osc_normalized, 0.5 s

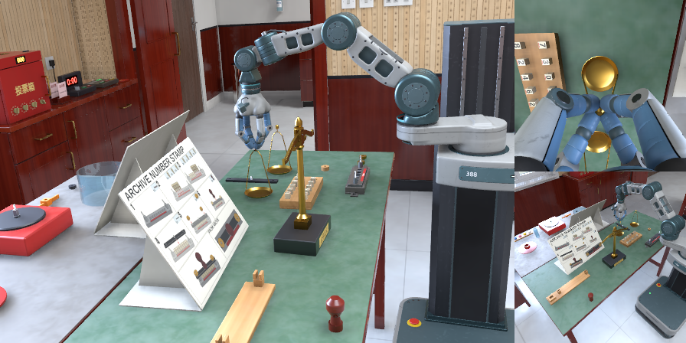R 85 -648 935, 0 0 -100, -68 -74 0, 7, tips 0 -13 157, 13 0 157, 0 13 157, -14 0 157. Base. Camera 1637 -58 1413, -88 -34 -33, -33 94 -7

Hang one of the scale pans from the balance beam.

[0.031, 0.005, 0.331, 0.000, 0.000, 0.000, 1.00, 0.000, 0.000, 0.000, -0.006, 0.000, -0.006, 0.000, -0.006, -0.006, 0.006, 0.000, -0.004, 0.000, 0.000, 0.000]
